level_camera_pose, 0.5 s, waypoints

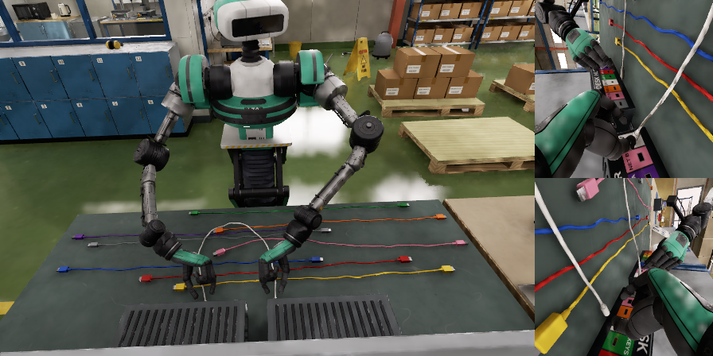R -208 748 482, 21 71 -68, 96 -1 28, 18, tips 15 24 124, 15 70 126, 6 44 74, -10 40 66, -22 39 59. L -6 730 476, 1 70 -71, 100 -1 1, 11, tips 16 -28 124, 15 -65 125, 7 -43 74, -10 -40 66, -21 -39 60. Base. Camera 795, -2 59 81, 100 3 0
R448687370521571432596499528018t500500500i500500500m500500500r500500500l500500500 L498683369501570429600499501011t500500500i500500500m500500500r500500500l500500500 B500500500

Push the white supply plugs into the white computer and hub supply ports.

R449693367517571432597499524017l500500499
